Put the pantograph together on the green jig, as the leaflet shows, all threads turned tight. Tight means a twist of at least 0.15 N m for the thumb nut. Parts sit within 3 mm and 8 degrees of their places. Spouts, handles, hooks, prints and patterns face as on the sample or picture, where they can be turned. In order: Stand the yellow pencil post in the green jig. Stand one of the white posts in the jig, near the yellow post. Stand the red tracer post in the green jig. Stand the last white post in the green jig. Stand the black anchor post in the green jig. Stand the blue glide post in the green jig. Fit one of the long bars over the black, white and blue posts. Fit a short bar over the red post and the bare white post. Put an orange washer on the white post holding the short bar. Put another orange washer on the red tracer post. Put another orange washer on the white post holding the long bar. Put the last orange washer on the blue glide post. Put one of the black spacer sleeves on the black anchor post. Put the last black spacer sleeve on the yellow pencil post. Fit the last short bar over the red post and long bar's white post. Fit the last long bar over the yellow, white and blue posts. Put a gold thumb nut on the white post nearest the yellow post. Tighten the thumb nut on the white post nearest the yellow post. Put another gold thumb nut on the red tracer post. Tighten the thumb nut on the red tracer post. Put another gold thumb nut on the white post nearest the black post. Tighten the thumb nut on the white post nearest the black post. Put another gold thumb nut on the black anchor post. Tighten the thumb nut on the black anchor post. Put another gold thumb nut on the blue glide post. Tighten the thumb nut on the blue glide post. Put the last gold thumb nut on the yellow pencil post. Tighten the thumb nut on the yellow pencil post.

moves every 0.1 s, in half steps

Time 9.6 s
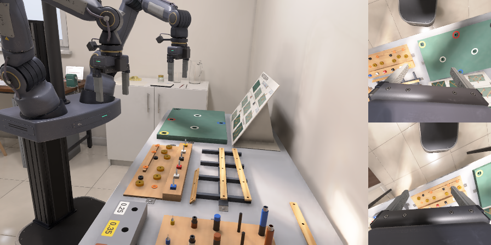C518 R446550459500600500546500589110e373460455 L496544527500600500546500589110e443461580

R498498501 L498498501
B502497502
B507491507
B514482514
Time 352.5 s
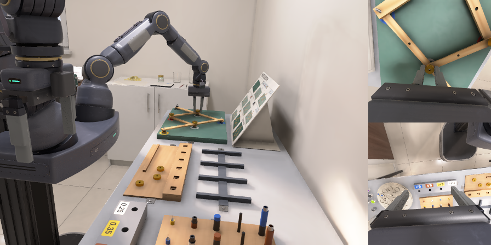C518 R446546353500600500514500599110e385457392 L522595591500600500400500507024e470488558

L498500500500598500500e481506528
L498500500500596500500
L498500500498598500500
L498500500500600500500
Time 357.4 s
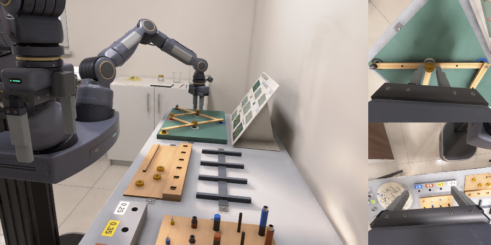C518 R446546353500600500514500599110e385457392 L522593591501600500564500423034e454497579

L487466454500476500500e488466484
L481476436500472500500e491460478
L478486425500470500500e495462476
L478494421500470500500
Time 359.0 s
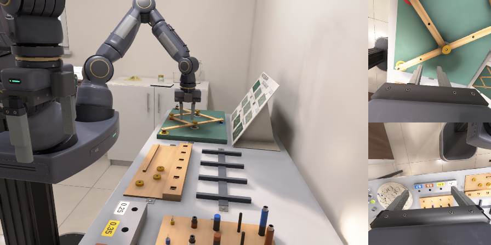C518 R446546353500600500514500599110e385457392 L506588526500600500600500509037e458474554

L478498421500462500500
L480498422498462500500
L480500422498464500500
L478500421500464500500
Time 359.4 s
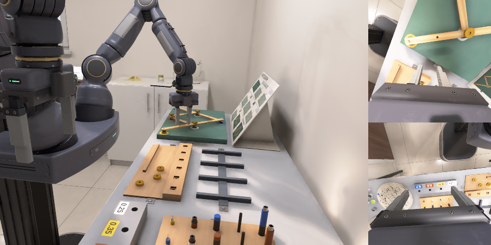C518 R446546353500600500514500599110e385457392 L502588509500600500593500536037e462473547

L478498421500464500500
L478498423498464500500
L478500425498464500500
L478500423500466500500
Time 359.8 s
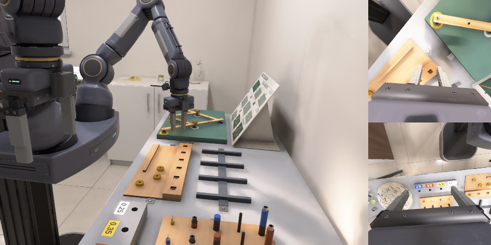C518 R446546353500600500514500599110e385457392 L498588494500600500582500557037e467472536

L480500422500466500500
L480498422500464500500
L478498421498464500500
L478498423498466500500
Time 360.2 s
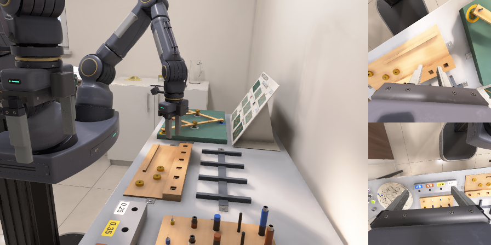C518 R446546353500600500514500599110e385457392 L493588474500600500561500579037e470472522

L480498424500468500500e511506442
L480498424500468500500
L478500423498468500500
L480506424498470500500
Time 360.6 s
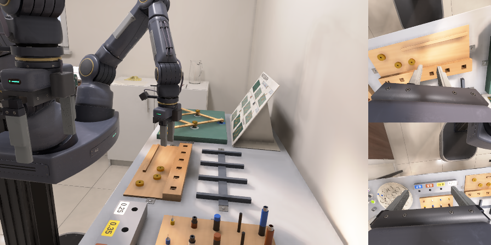C518 R446546353500600500514500599110e385457392 L489588457500600500540500592037e472473509

L482514430500470500500
L483526442500472500500
L487536458498472500500
L494534480498478500500
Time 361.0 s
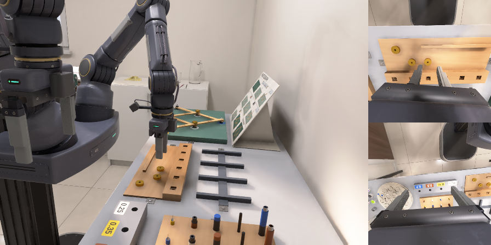C518 R446546353500600500514500599110e385457392 L485593443500600501519500598037e473477495

L498528496498484500500
L498514502498492498500
L498504502500498498500
hold
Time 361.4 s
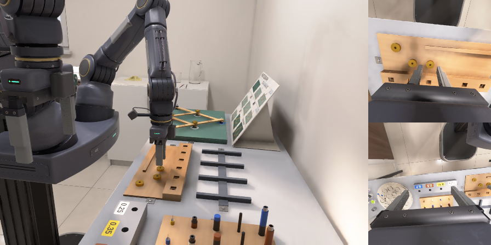C518 R446546353500600500514500599110e385457392 L485597443501600500512500599037e473478491

hold
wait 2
L498498504
hold
L500498504
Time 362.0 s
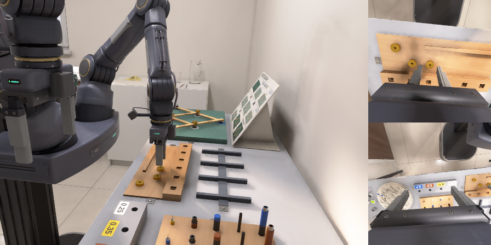C518 R446546353500600500514500599110e385457392 L485597443501600500512500599037e473478491

hold
hold
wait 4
L498508502
L496520502
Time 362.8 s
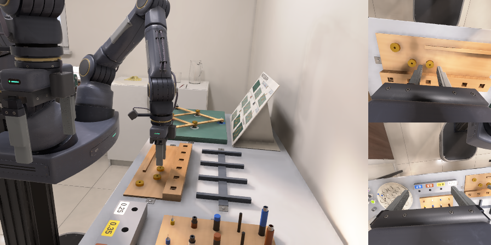C518 R446546353500600500514500599110e385457392 L485598443501600500512500599037e473479491

L496528502
L498528502
L498522502
L498514502
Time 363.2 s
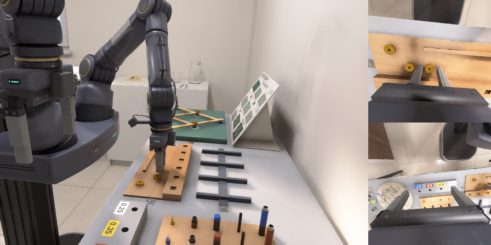C518 R446546353500600500514500599110e385457392 L485604443500600500512500599037e475482488

L498506502
hold
hold
L498498502500500500463
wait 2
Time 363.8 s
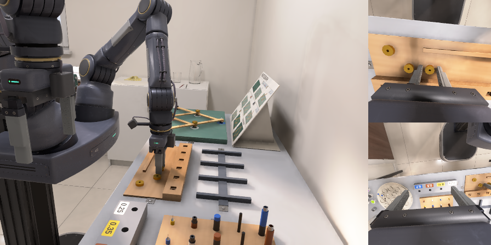C518 R446546353500600500514500599110e385457392 L485605443500600500512500599037e475482487

hold
hold
hold
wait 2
L500482502
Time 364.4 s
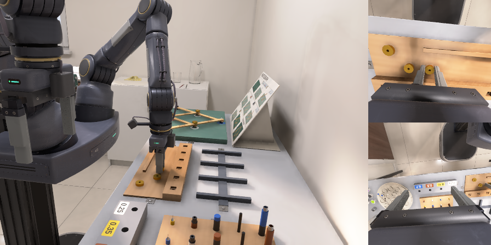C518 R446546353500600500514500599110e385457392 L485605443500600500512500599024e475482487

L500462504500498500500e495484528
L498442510500490500500e487470540
L499432522500482500500e477460545
L501436550500476500500e471454559
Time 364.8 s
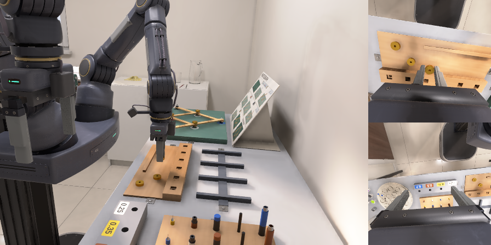C518 R446546353500600500514500599110e385457392 L485593445501600500505500600024e472476495

L502456580500474502500e470460569
L504476596500472502500e474468567
L504490602500468500500e477474563
L506498602500468500500
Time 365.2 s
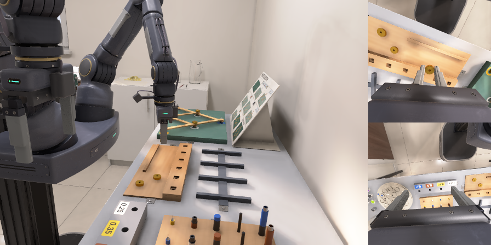C518 R446546353500600500514500599110e385457392 L486587464500600500483500599024e466468510

L504500600500468500500
L504500600500468500500
L504498602500466500500
L504498602502466500500
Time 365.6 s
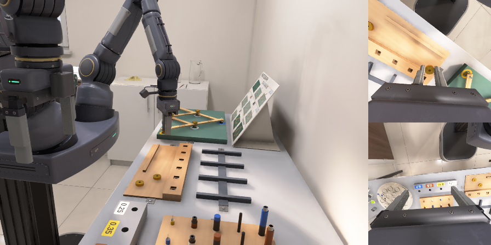C518 R446546353500600500514500599110e385457392 L487587486500600499459500591024e460465522

L504500602502464500500
L504500602500464500500
L504498600500466498500
L504498602502464500500
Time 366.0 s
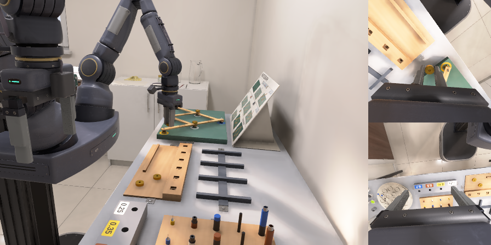C518 R446546353500600500514500599110e385457392 L489587508500600499436501577024e454463533

L504498600502464500500
L506498600500464500500
L504500602500464500500
L504500602502464500500
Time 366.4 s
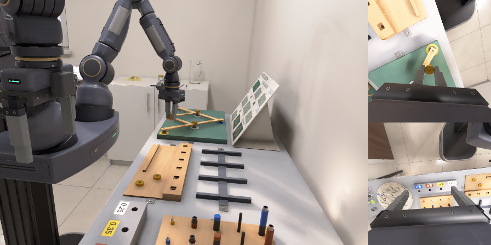C518 R446546353500600500514500599110e385457392 L490588530500600499418500557024e449463540

L504498600502464500500
L504498598500466500500
L504500600500464500500
L504500600502464500500
